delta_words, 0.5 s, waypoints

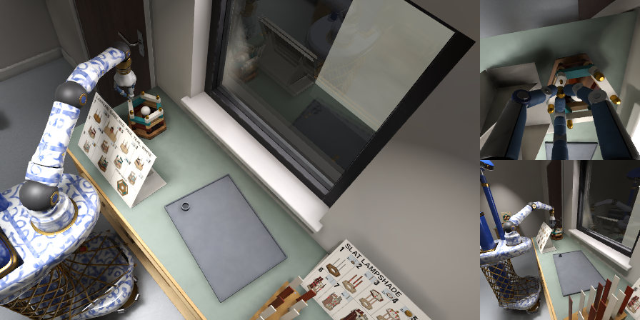R -333 1236 1109, 0 100 0, 100 0 9, 11, tips 0 -13 146, 13 8 146, -11 6 146. Base. Camera 1423, 13 83 54, 99 -15 0

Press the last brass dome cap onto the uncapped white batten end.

R right 1 down 15 away 2 tipaway 0 close 11t500505498i492495496m507498497 B500500500
